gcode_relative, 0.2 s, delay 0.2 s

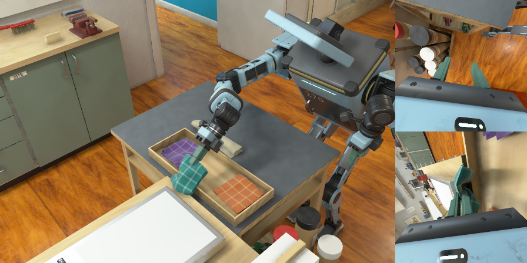R 793 -73 954, 81 0 -59, -59 0 -81, 5. L 432 330 1011, -1 -17 -98, -100 1 1, 49. Base. Camera 1403 745 1890, -48 -62 -62, -76 65 -6

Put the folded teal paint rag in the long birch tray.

T1 G91 G1 X-11.7 Y-0.3 Z-4.8 A0.3 B2.5 C0.0 S5.6
